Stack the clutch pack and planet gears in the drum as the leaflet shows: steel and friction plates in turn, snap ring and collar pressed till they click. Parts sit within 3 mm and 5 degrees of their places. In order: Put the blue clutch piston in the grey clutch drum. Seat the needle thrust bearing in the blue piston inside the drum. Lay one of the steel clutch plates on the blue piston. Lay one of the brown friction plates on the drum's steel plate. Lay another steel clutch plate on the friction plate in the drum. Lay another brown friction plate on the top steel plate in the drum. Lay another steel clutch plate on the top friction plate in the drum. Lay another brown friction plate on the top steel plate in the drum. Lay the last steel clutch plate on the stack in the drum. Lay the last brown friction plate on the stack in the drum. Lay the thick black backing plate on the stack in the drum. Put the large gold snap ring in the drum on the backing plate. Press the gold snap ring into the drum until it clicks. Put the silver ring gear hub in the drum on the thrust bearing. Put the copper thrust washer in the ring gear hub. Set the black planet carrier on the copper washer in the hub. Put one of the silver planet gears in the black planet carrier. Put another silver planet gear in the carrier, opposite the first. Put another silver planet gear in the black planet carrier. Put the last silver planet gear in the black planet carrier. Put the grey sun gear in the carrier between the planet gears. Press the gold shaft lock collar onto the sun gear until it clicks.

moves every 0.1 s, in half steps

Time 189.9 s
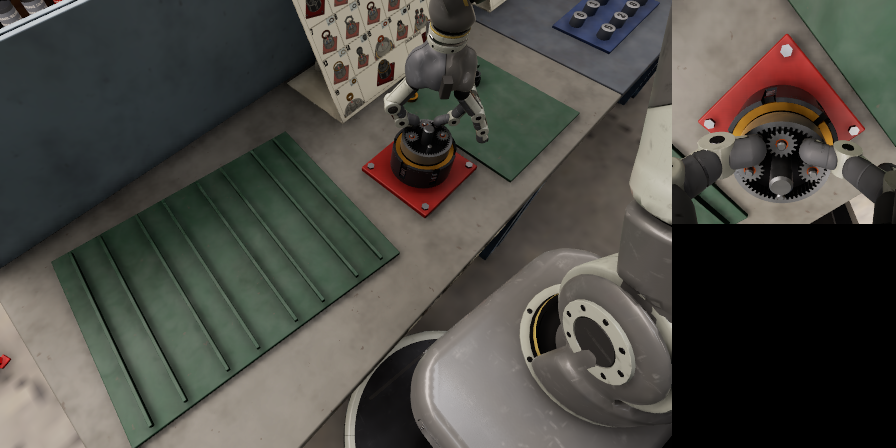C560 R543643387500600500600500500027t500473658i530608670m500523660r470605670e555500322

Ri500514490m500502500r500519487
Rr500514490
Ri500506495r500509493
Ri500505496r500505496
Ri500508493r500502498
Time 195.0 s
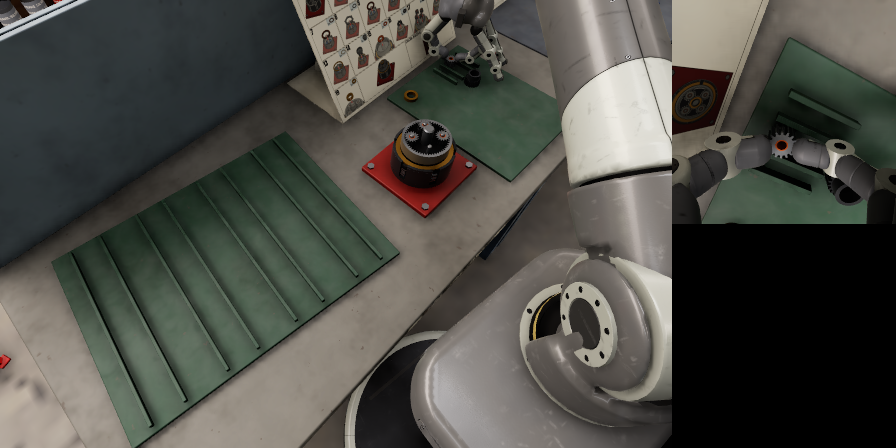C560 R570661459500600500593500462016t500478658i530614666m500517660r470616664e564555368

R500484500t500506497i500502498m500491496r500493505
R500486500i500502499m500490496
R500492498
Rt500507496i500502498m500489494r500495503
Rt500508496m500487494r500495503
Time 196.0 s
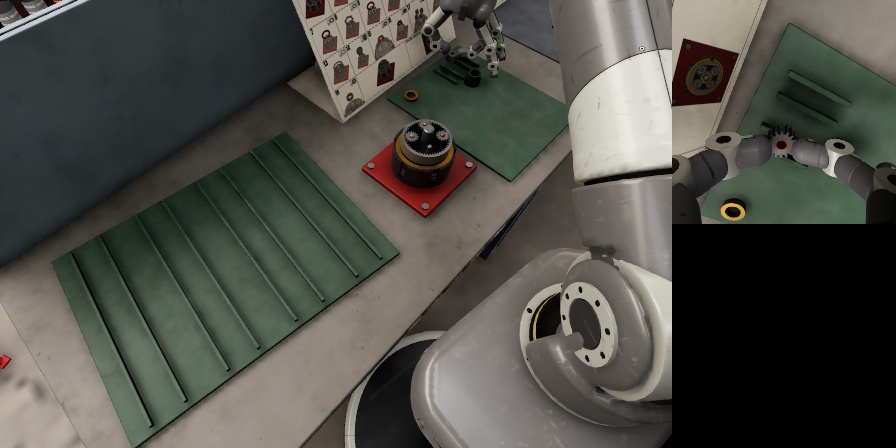C560 R569656456500600500593500464015t500478659i530606671m500516661r470601673e564548365

R474452421500490500500i500493504m500483491r500496502
R469452404500488500500i500492504r500497502
R467452398498486500500
R467456398498486500500
R467458398498488500500i500497501r500498501
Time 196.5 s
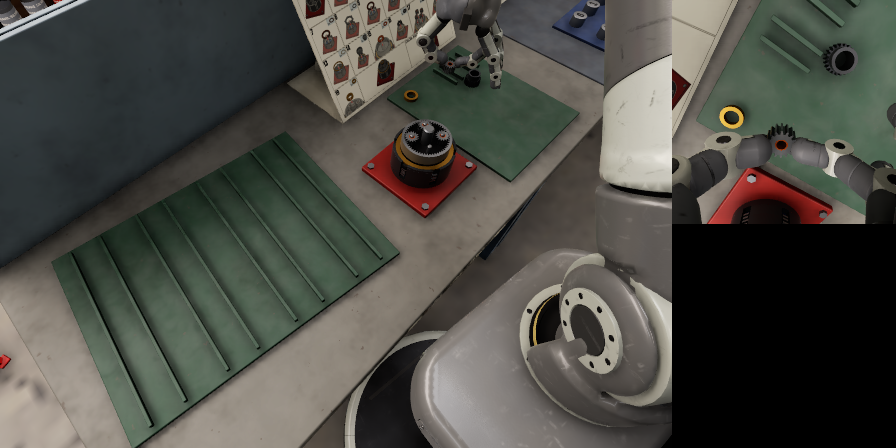C560 R560642428500600501597501476015t500478659i530597675m500516661r470596676e559520347

R467458398496488500500e496428428
R467458398496488498500e498434426
R469458398498486498500
R467458398498486500500
R468460396496488500500
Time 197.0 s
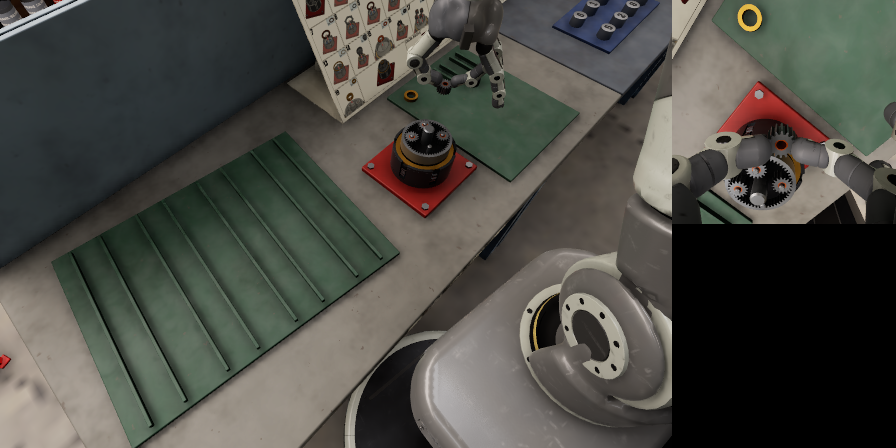C560 R552632402500600501599500487015t500478659i530594676m500516661r470595676e559501324

R468466396496488500500
R467478400498486500500
R471494406498488500500
R478518429496492500500
R484536455496494500500
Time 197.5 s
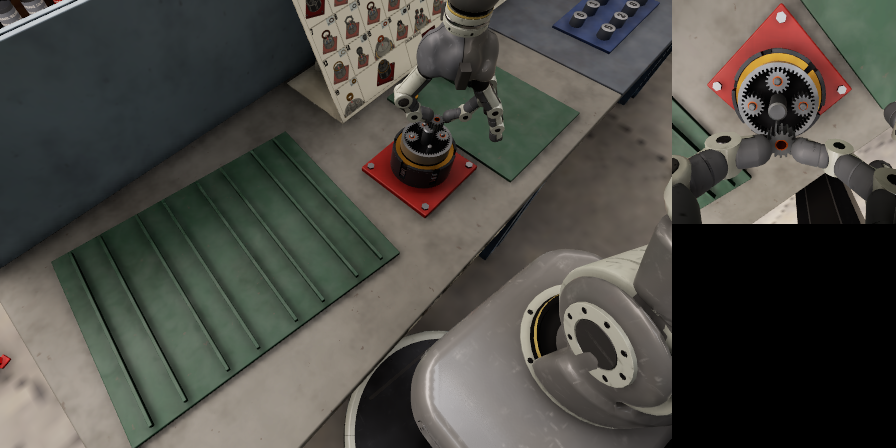C560 R545628376500600501600500498015t500478659i530594676m500516661r470595676e560492305

R491542477498496500500
R497538488
R498522494
hold
hold
hold
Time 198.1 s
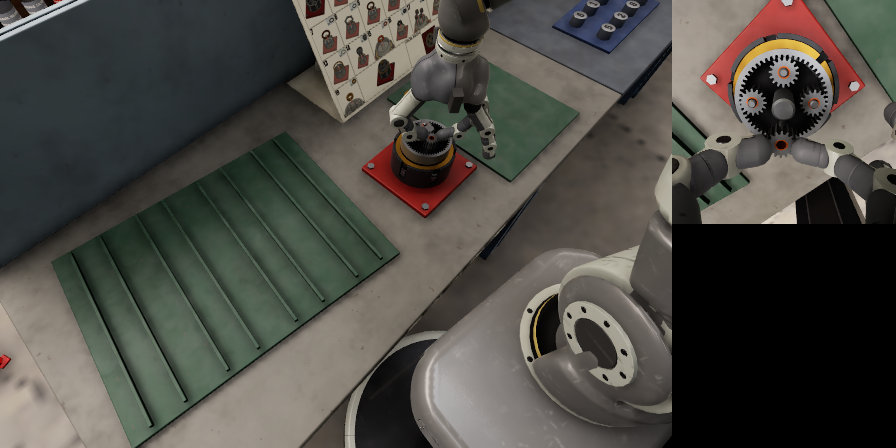C560 R543636373500600500600500499015t500478659i530594676m500516661r470595676e558493308

R502502500
R504504500
R502508500
R500512500
R500514500
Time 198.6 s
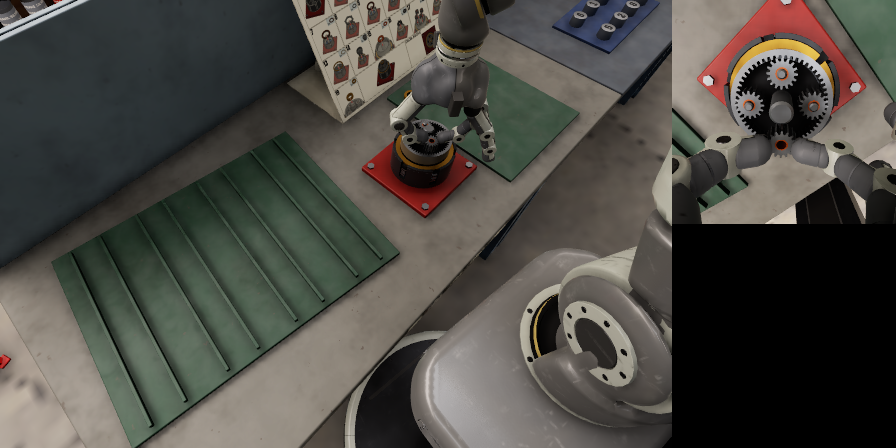C560 R544638373500600500600500499015t500478659i530594676m500516661r470595676e558494310

R500514500
R500518500
R498522500t500508496m500487493
R498514500t500503499m500495498
Rt500499500m500501500
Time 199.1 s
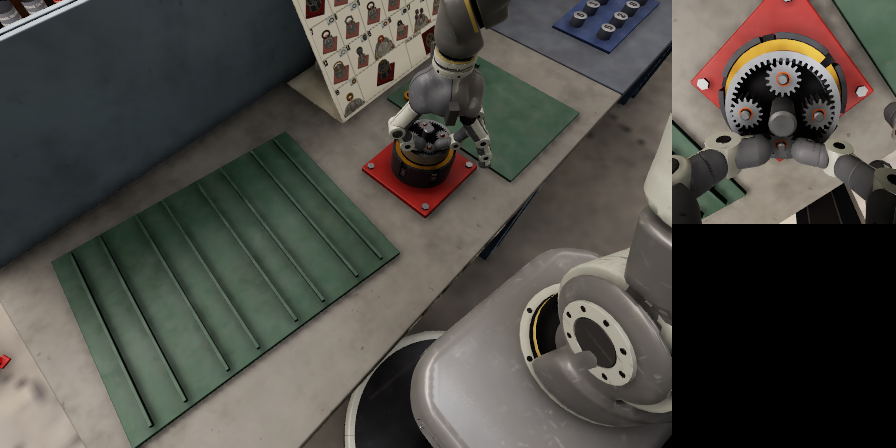C560 R543643373500600500600500499015t500478659i530594676m500516661r470595676e556496313

Rt500498500m500502500
Rt500496500m500504500
Rt500493500i500507497m500508500r500507497
Rt500496499i500516491r500517491
Rt500498499i500517491m500505499r500519489
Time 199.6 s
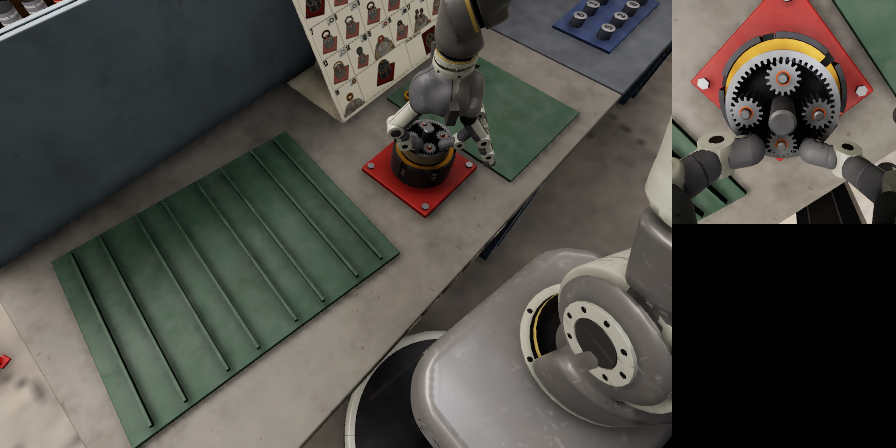C560 R543643373500600500600500499028t500473659i530604671m500523661r470605671e556496313

Ri500516490r500516490
Ri500513491r500512491
Rt500501500i500512491r500510491
Ri500509493r500508493
hold
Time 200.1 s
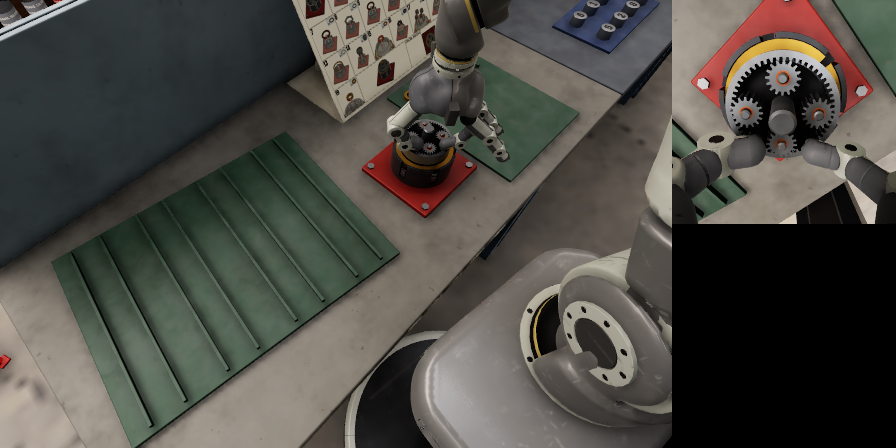C560 R543643373500600500600500499028t500473658i530624658m500525660r470623658e556496313

hold
R500478500
R502458502
R505454510
R513462525500498500500t500495500m500504500
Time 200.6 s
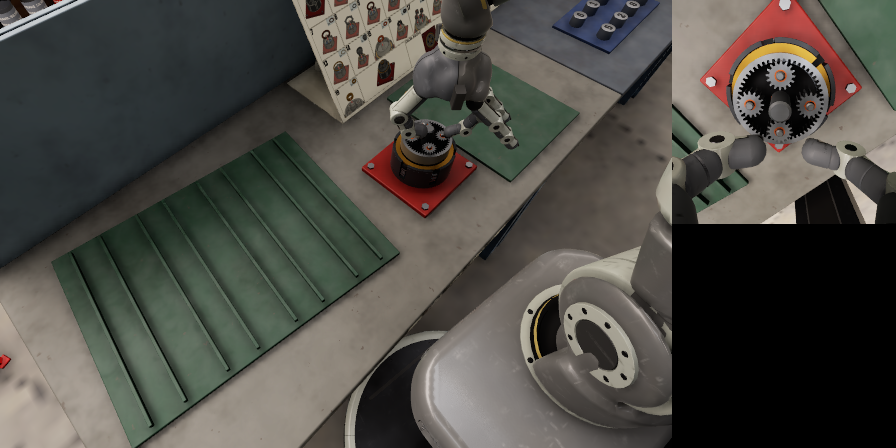C560 R544634374500600501600500500028t500473658i530624657m500525660r470625657e558493308

R527478554
R542496580498496500500t500496500
R551512595498494500500
R555522601500496500500e518538579
R555526599502496500500
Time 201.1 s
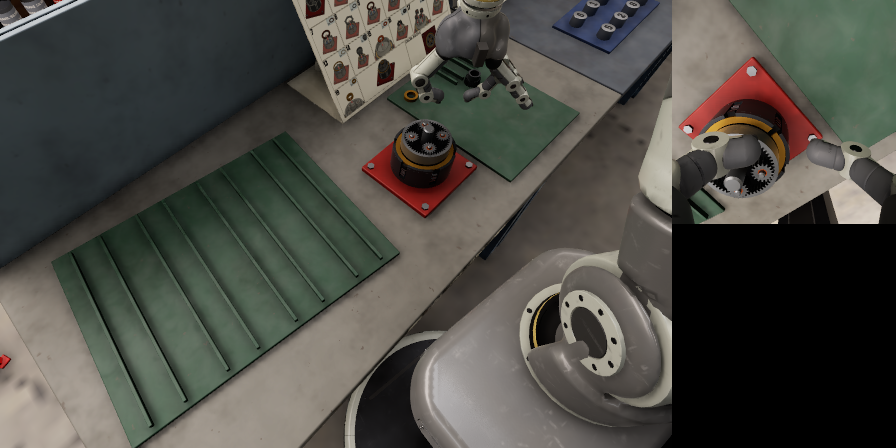C560 R557636398500600499600500503036t500469658i530624657m500529660r470625657e561500323

R555528599502496500500
R553528601502496500500
R553528601502496500500
R555530599502496500500
R553532597502496500500
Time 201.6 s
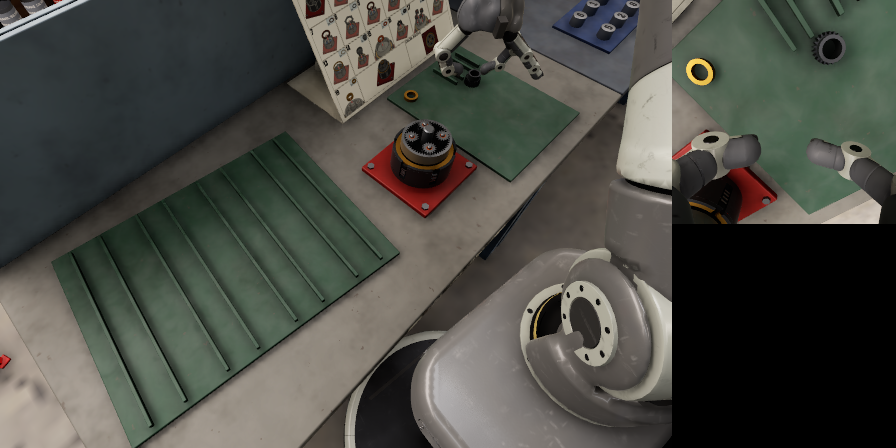C560 R572644426500600499600500508036t500469658i530624657m500529660r470625657e566516344

R549534595502496500500
R543536586504496500500
R533536562
R518530535
R507516516
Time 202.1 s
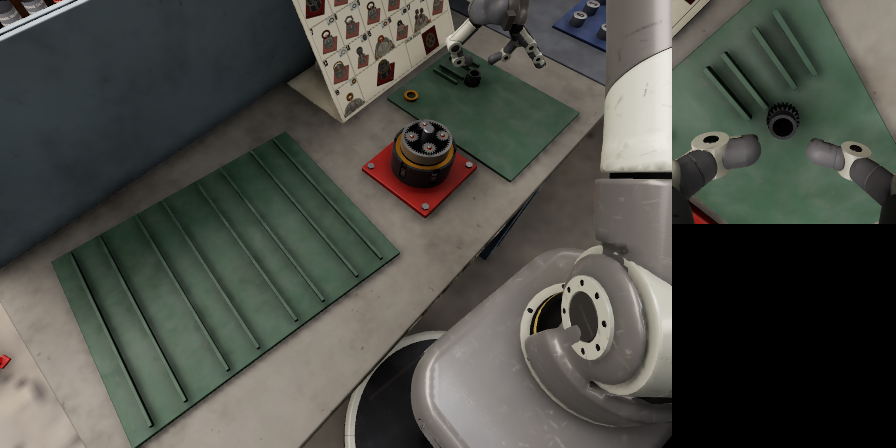C560 R581653443500600499600501510036t500469658i530624657m500529660r470625657e571534358

hold
hold
hold
R498516498500498500500
R496530498
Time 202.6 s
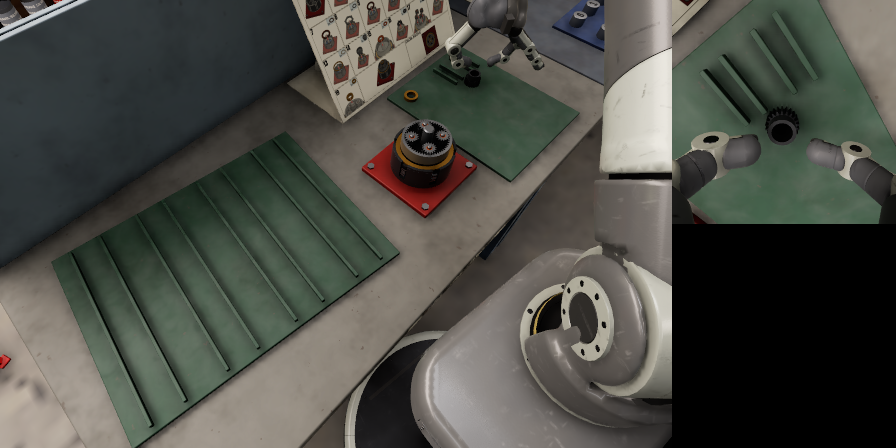C560 R581655443500600500599500511036t500469658i530624657m500529660r470625657e571535359

R498532498
R500524500
R500514498
hold
hold
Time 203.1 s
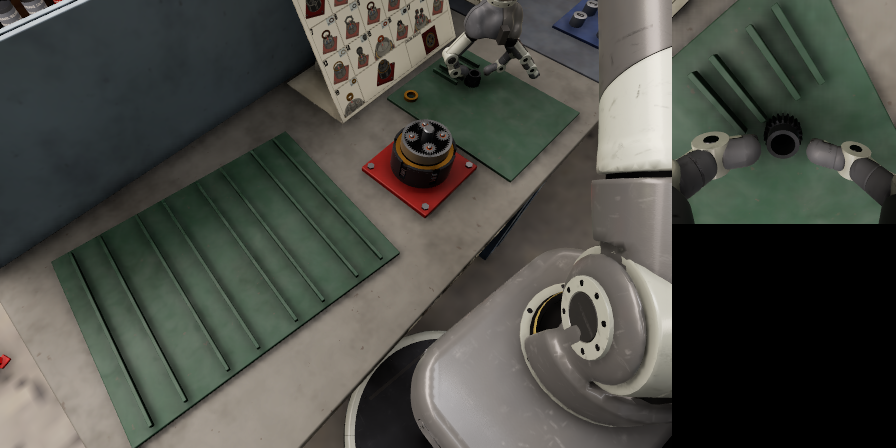C560 R581660443500600500599500511036t500469658i530624657m500529660r470625657e571537360

Rt500506500m500496500
Rt500507500m500495500
Rm500495500
Rm500495500
Rt500502500m500495500
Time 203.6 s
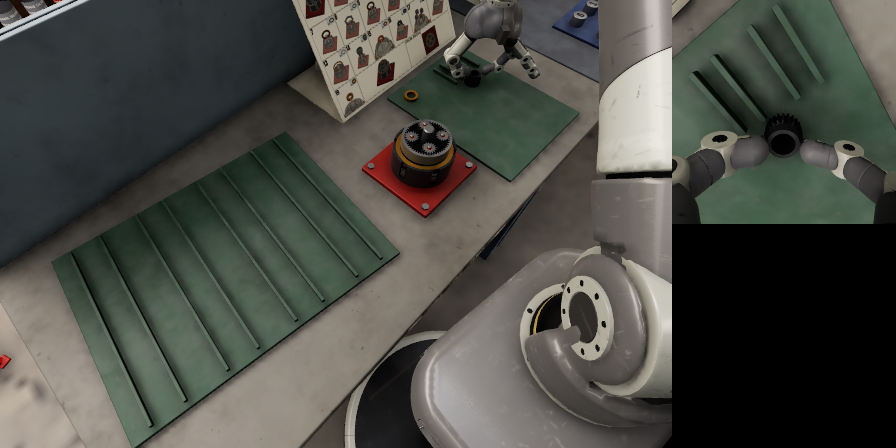C560 R581660443500600500599500511024t500476658i530624657m500523660r470625657e571537360

Rt500502500m500495500
Rt500503500m500495500
Rt500504500m500500499
Rt500501498m500497498r500499501
Rt500502498i500498502m500495497r500495504
Rt500502498i500496504m500493498r500493506
R500498500t500503498i500494505m500493498r500493506
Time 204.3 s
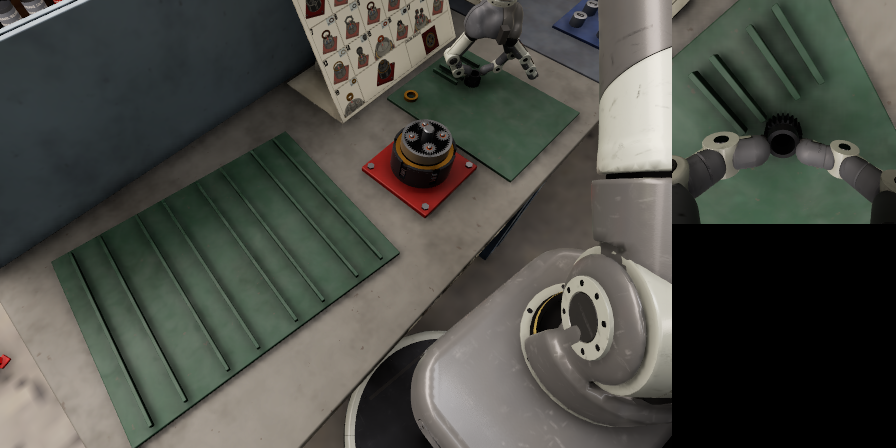C560 R581660443500600500599500511020t500476658i530623659m500520660r470621660e571537360

R498494500t500504498i500494505m500492497r500492506
R498490500t500505497i500494504m500491496r500492506
R500486500t500506497i500494505r500493505
R502484500i500493505m500490496r500493505
R500486500t500507496i500493505m500489495r500494504e506494496
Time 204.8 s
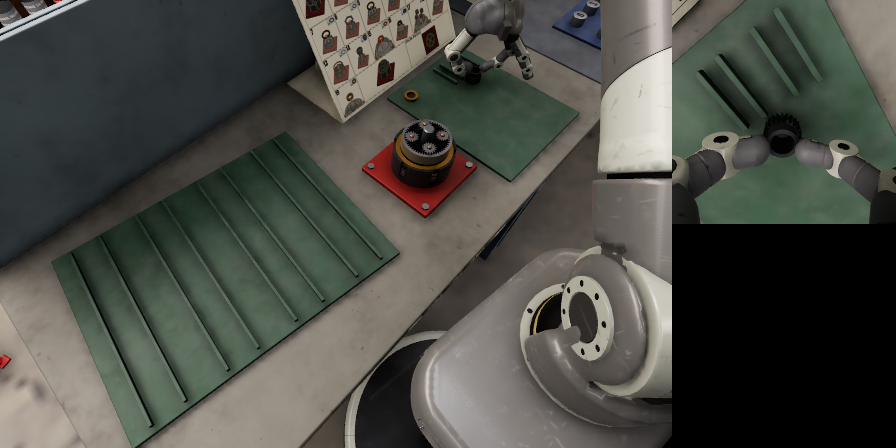C560 R581657443500600500599500511020t500476658i530614666m500519660r470610668e571536359

R500492500t500508496i500497502m500488494r500495503
Ri500502499m500487494r500496502
Rt500509496i500504497r500495502
R500498500i500502498m500486493r500495503
R500496498r500493503
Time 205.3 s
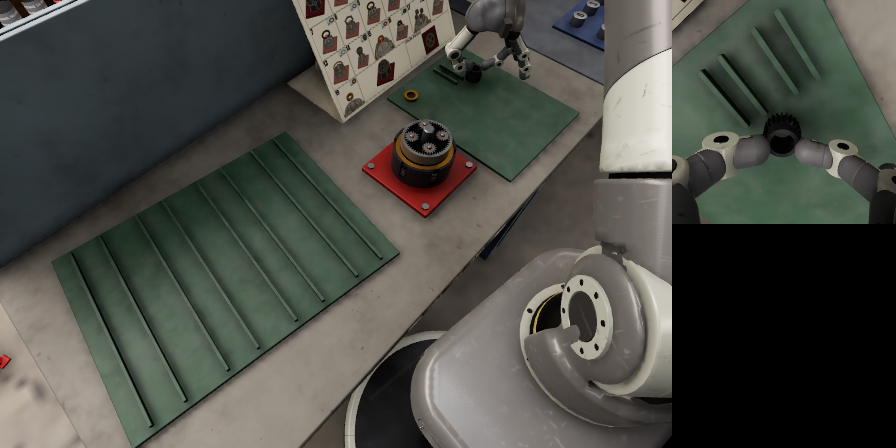C560 R581656443500600500599500511020t500476659i530609670m500519661r470603672e572535359

R493482490t500509495i500495503r500493503
R485468475i500492504r500495502
R471456450500502498500
R458450428500504498500i500494503r500499501
R448450415498504500500i500494503
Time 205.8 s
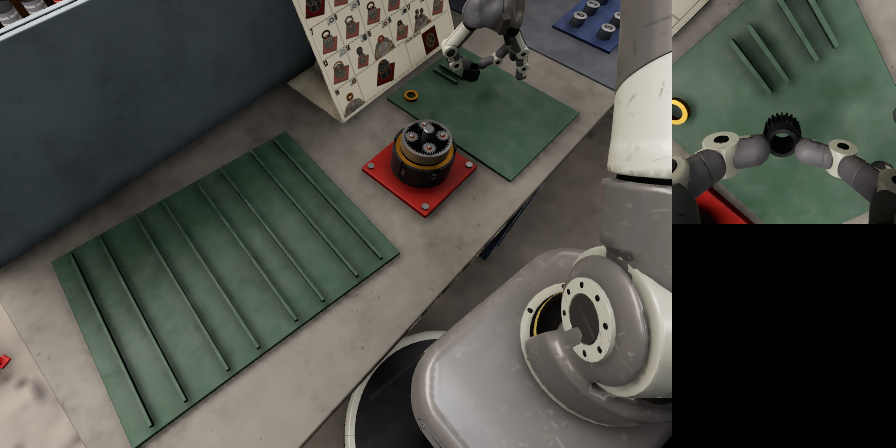C560 R575647433500600501600500509020t500476659i530601674m500519661r470596676e568523350

R447452411498504500500
R447454409498506500500
R445456407498506500500
R445456407498504500500e486444425
R445456409498504500500
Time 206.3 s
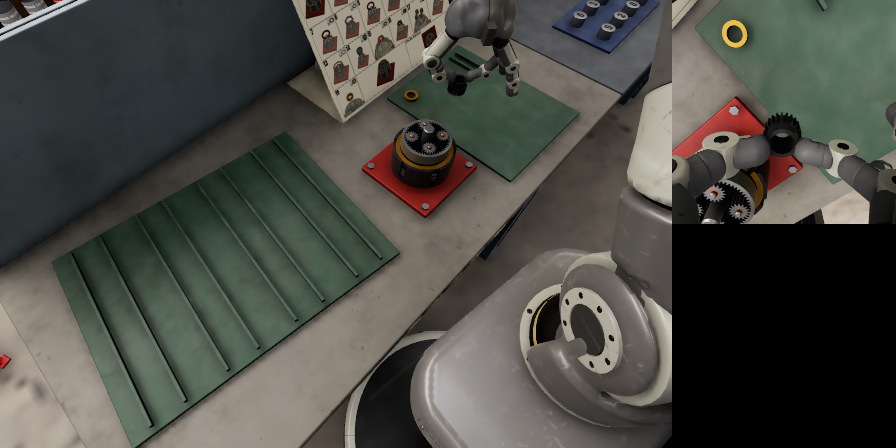C560 R560635407500600501600500504020t500476659i530596676m500519661r470595676e562504329

R447458409498506500500
R445462407
R447474413496504500500
R454486425496504500500
R469504450
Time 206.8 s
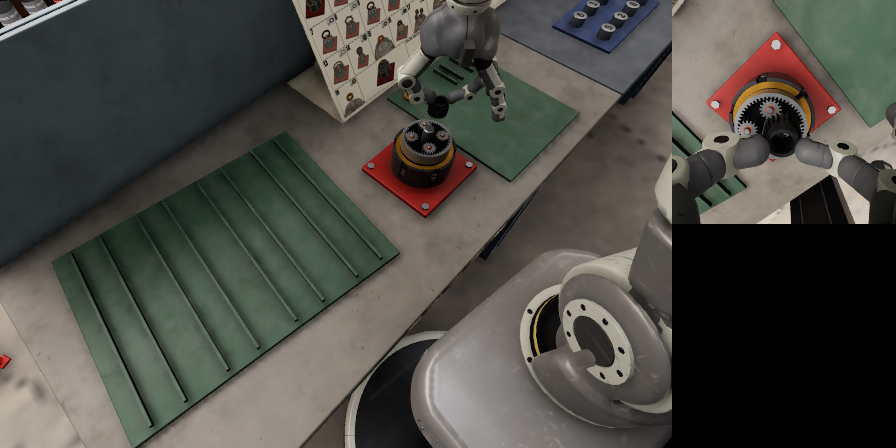C560 R546626383501600501600499500020t500476659i530596676m500519661r470595676e559493309

R483518473498502500500
R493516490
R498506496498500502500
hold
hold
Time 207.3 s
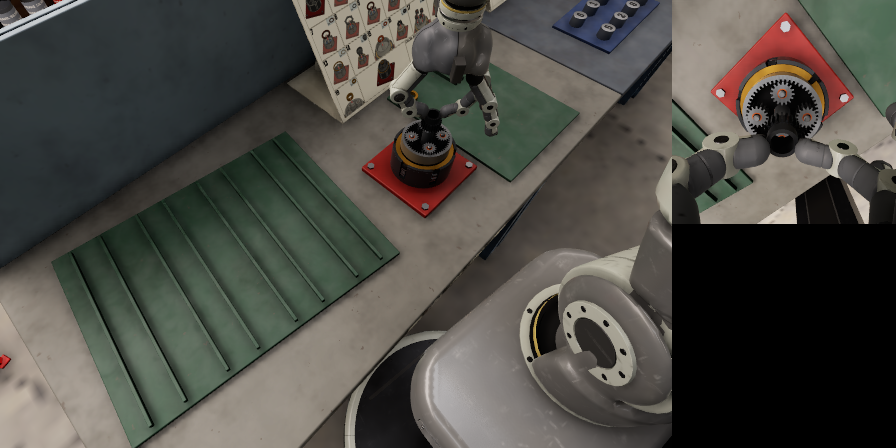C560 R543629379500600500600500499020t500476659i530596676m500519661r470595676e559493308

R500500500500498500500
R500502500
R500506498
R500512498
R500514500
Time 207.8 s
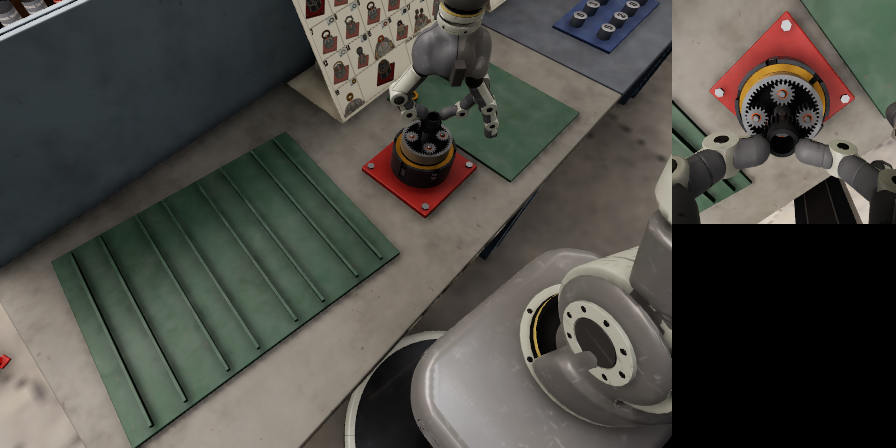C560 R543631379500600500600500500020t500476659i530596676m500519661r470595676e558494309

R500516500
R500522500
R500528500
R500530500
R500528500t500507496i500499500m500490495
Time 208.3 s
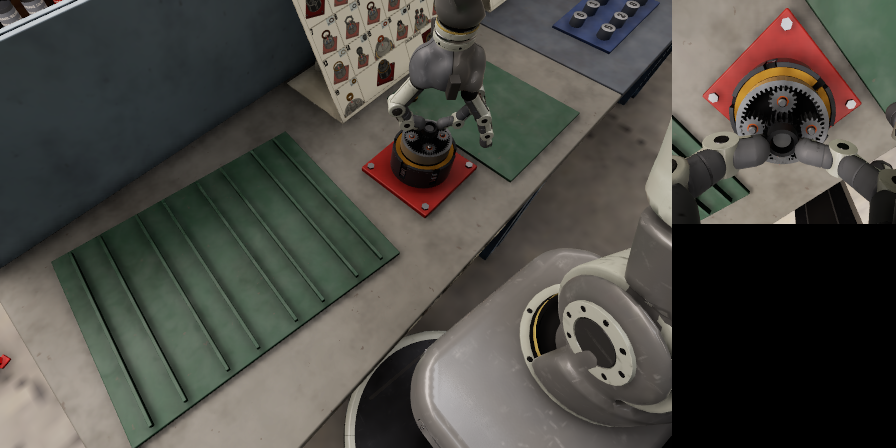C560 R543637380500600500600500500020t500476659i530596676m500519661r470595676e557496314

R500516498t500502499m500496499
R500504498t500499500i500501500m500501500
Rt500497500i500501500m500502500
Rt500496500m500504500
Rt500494500i500508496m500508500r500508496
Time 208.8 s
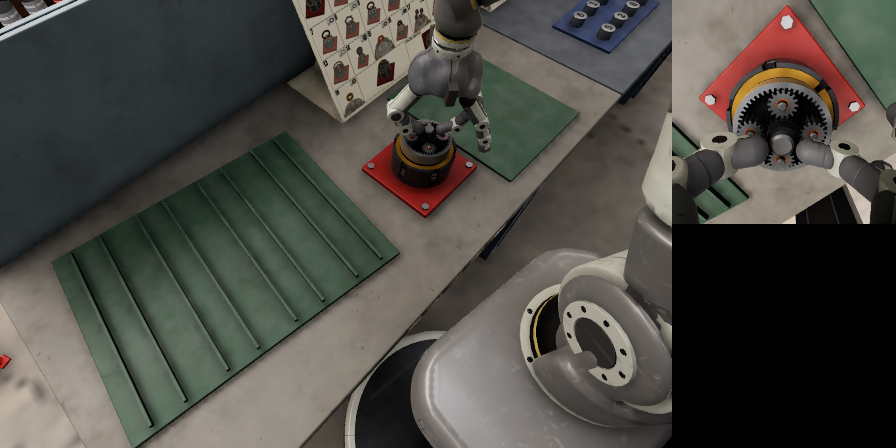C560 R543639379500600500600500500022t500475659i530596676m500520661r470595676e556496315

Rt500496500i500517490m500506500r500517491
R500500500i500517490m500504499r500523486
Rt500500499i500516489r500519487
Ri500513490r500510492
R500498500i500510492r500507494
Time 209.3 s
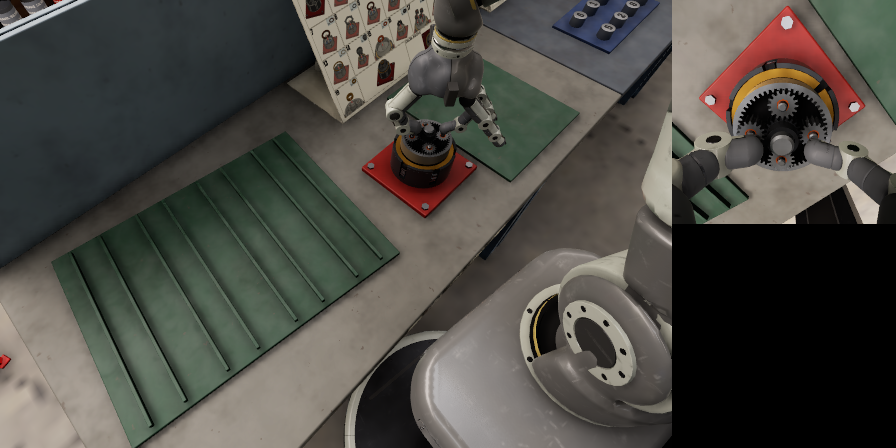C560 R543639379500600500600500500032t500471658i530618663m500527660r470619662e556496315

R500490500i500507494r500505496
R500480500
R500478500
R500480500r500501499
R500488500
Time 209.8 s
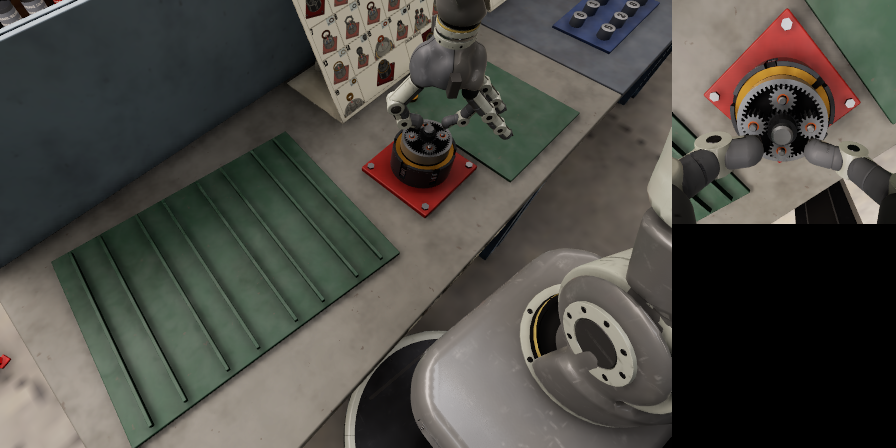C560 R543635379500600500600500500032t500471657i530624657m500527660r470623658e557495312

hold
hold
hold
hold
R499496516t500495500m500504500
R500494536m500505500
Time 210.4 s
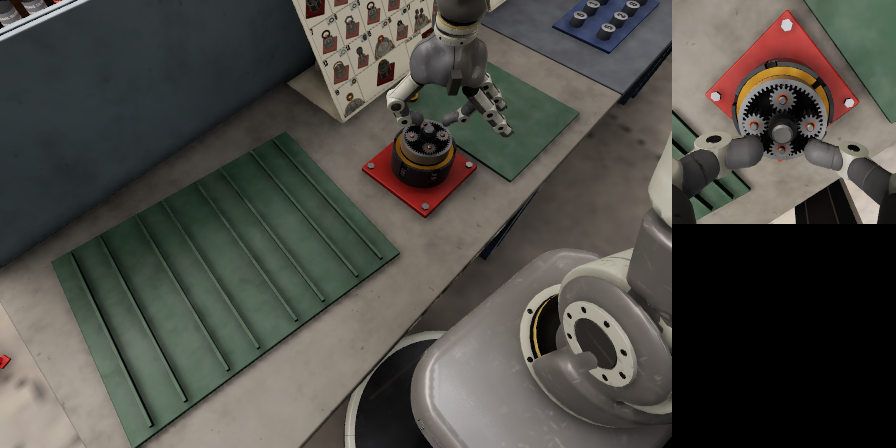C560 R543634381500600500600500500033t500471657i530624657m500527660r470623658e557495312

R501508564
R501526588e494538572
R503538602e495550586
R502544606
R500548606502498500500
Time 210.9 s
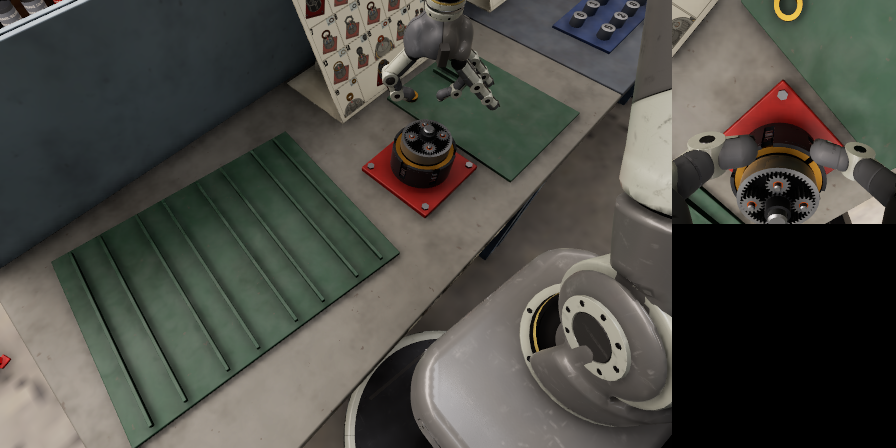C560 R543641404500600499600500500042t500467657i530624657m500532660r470623658e555507332

R500552606
R501554600
R501554590
R501546564
R502536538
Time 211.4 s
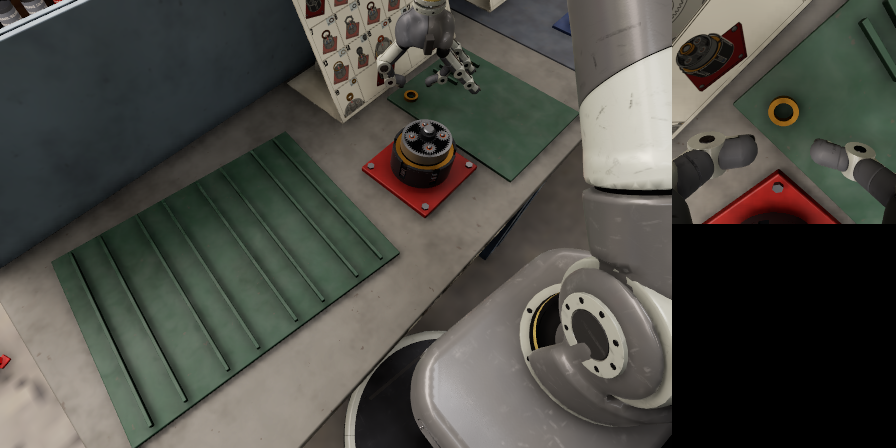C560 R544654428500600498600500501042t500466657i530624657m500532660r470623658e553527352

R501518516
R500504504
hold
hold
R500516500
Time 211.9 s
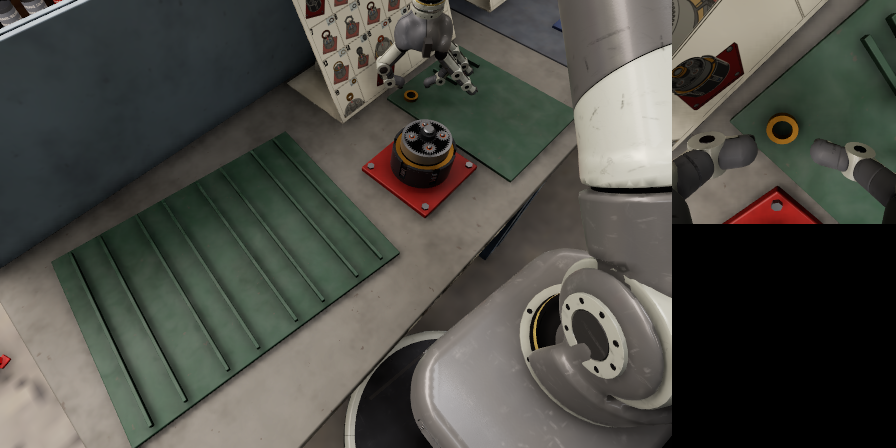C560 R544658431500600500600500501042t500466657i530624657m500532660r470623658e553529353

R500530500
R500532498
R500526498
R500514498
hold
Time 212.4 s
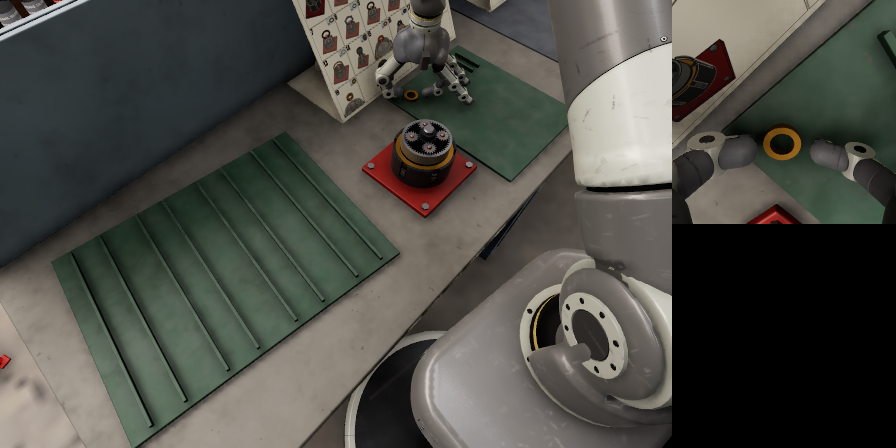C560 R544665431500600500600500501042t500466657i530625657m500532660r470623658e552533356

hold
R500500500t500506500m500496500
Rt500513500m500488500
Rm500488500
Rt500510500m500488500
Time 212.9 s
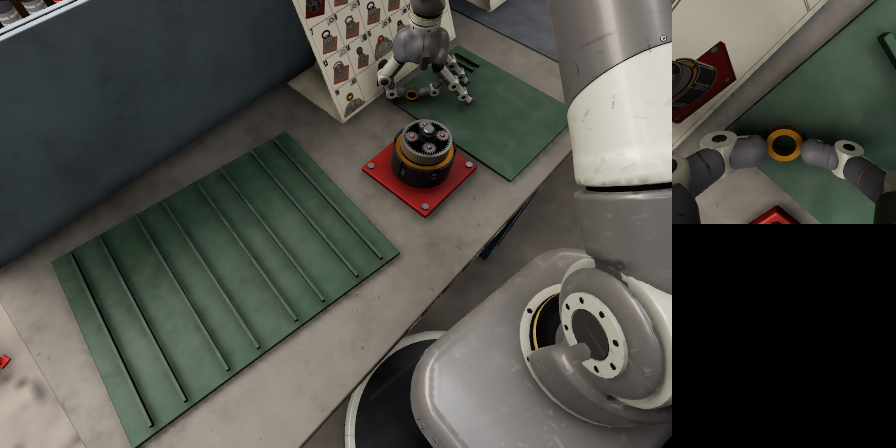C560 R544665431500600500600500501025t500475658i530625657m500524661r470623658e552533356

Rt500497500m500499499
Rt500499498i500497503m500493496r500499500
Rt500503495i500493506m500487492r500496503
Rt500504497i500493506m500490495r500494505
Rt500508497i500492506m500489496r500496504
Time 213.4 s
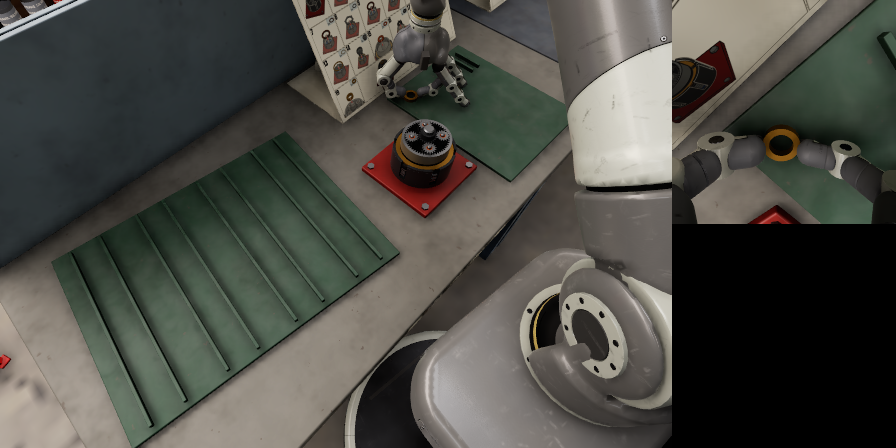C560 R544665431500600500600500501024t500473657i530618662m500521659r470615665e552533356

R500496500i500492506m500488496r500498502
R498494500t500509496i500492506r500497502
R498490500t500510496i500492505m500486494r500496503
R498486500t500511495i500492505m500484493r500495503
R500486500i500492505m500483492r500495503
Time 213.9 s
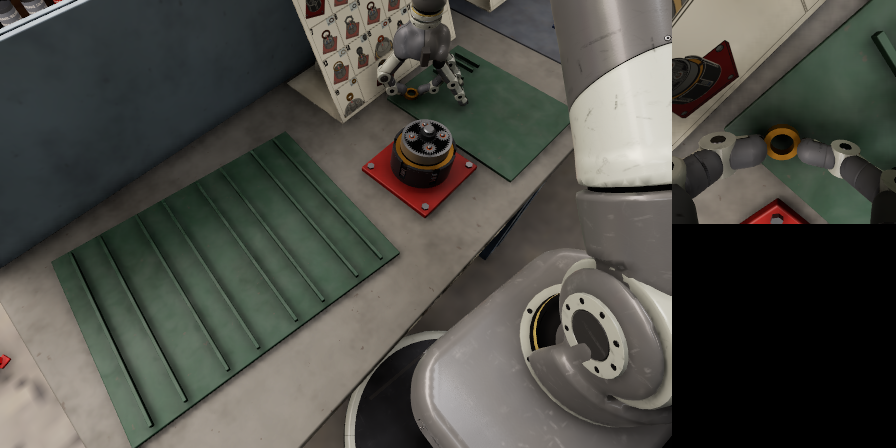C560 R543662431500600500600500500024t500474658i530609669m500521661r470610669e552531355

R500488502t500512494i500492505m500482491
R500492500500500500500i500492505m500481490r500494503
Ri500493504r500493504
R500500500i500495503r500493504
Ri500496502r500493503
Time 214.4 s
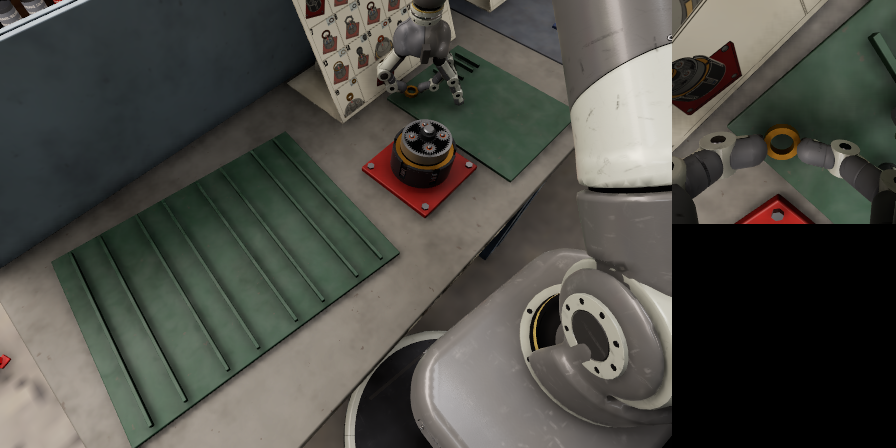C560 R543661431500600500600500500023t500474658i530599675m500521661r470601674e552530354

hold
Rr500496502
R500490496i500498500r500497501
R501474488
R500456472i500498501r500498501e512458471
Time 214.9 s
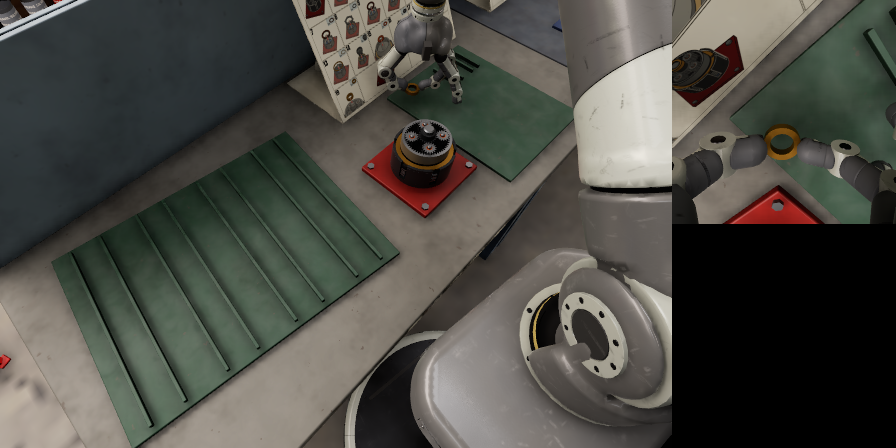C560 R543659430500600500600500500023t500474658i530596676m500521661r470595676e552528353

R501444448e512438455
R502438428e507428438
R497440414
R497444408
R499446406
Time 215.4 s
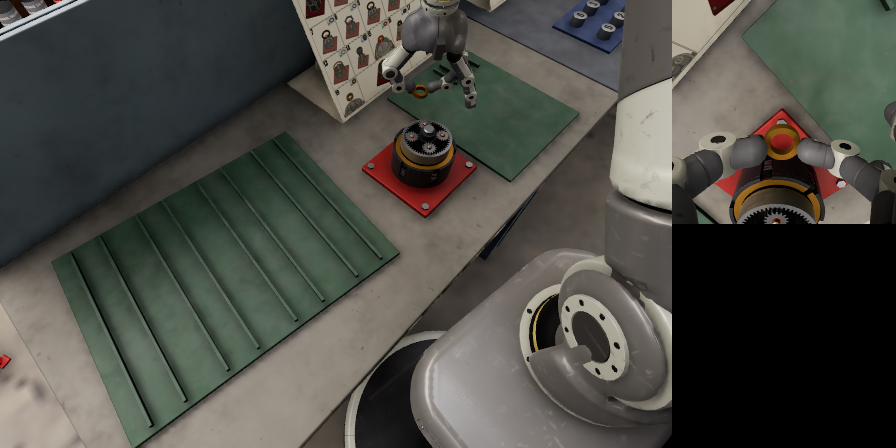C560 R543641408500600501600500500023t500474658i530595677m500521661r470595676e555509335

R499450404
R499454404
R501464408498500500500
R501476416
R499494436
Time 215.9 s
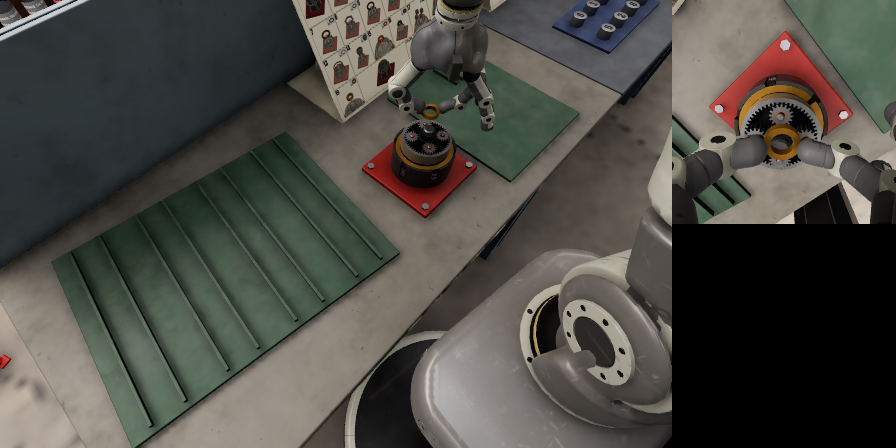C560 R544632385500600501600500500023t500474658i530595677m500521661r470595676e558495313

R498512462
R499518484
hold
hold
hold
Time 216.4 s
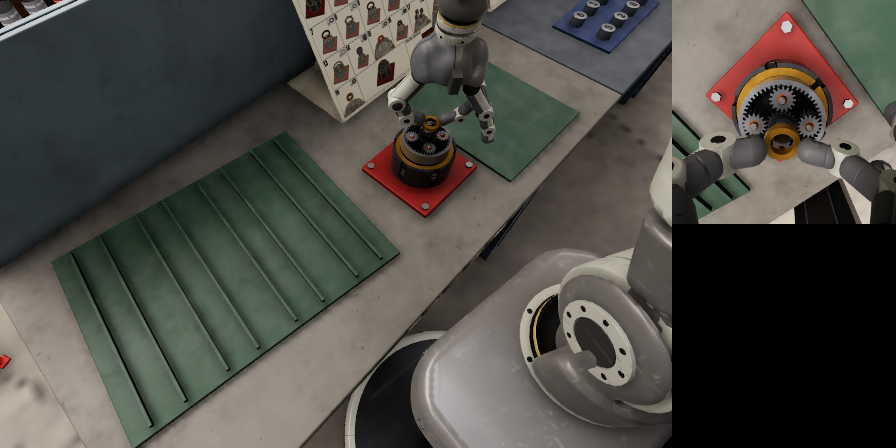C560 R543634380500600500600500500023t500474658i530595677m500521661r470595676e558495311

R500502498t500517491i500500499m500475485r500501499
R500504498t500518490m500473483
R500508500t500519490m500472483
R500512500r500500501
R500512500r500499501
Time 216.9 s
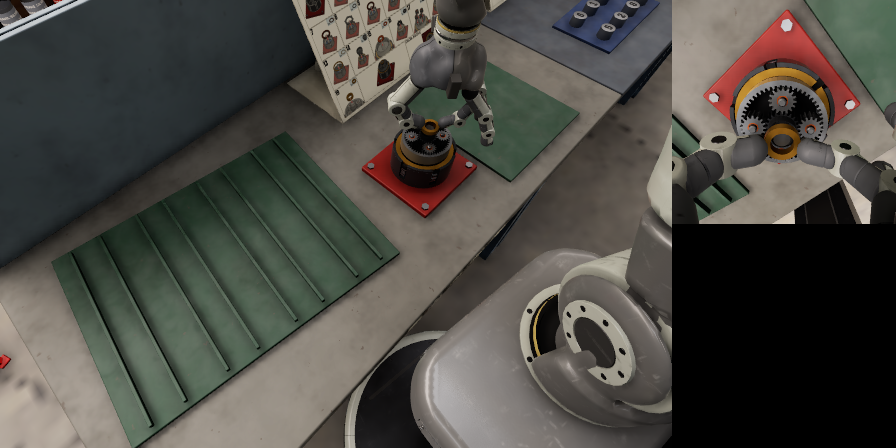C560 R543636380500600500600500500023t500475659i530595676m500521661r470596676e557495313

R500512500i500500501
R500512498
R500512498
R500516498
R500520498
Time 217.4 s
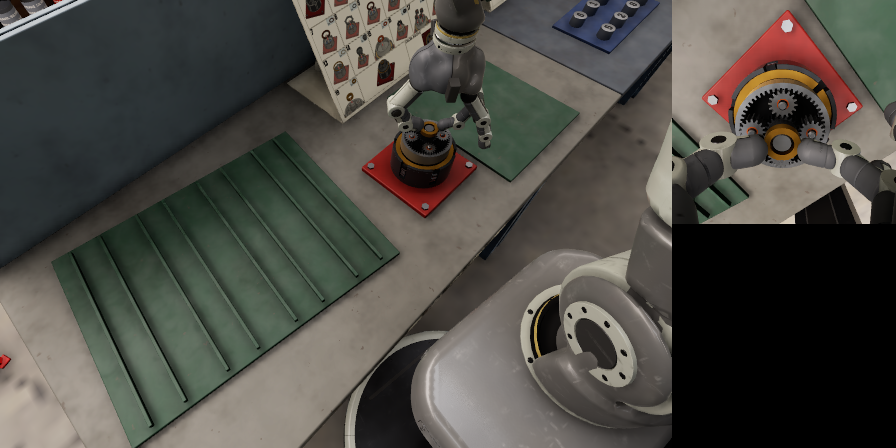C560 R543638380500600501600500500023t500474658i530595677m500521660r470594677e557496314

R500524498
R502526498
R502526498
hold
hold
R502516498
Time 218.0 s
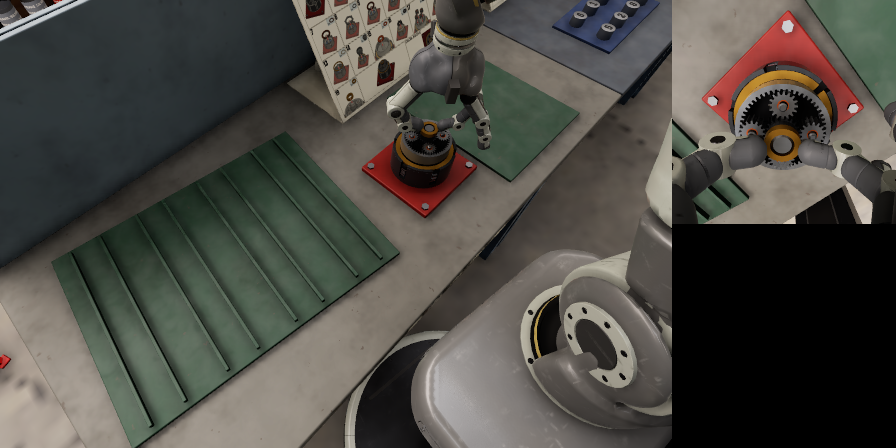C560 R543638380499600501600501500024t500474658i530595677m500521659r470594677e557496314

R502508498
R500500498
R500492498
hold
R500494498m500471482
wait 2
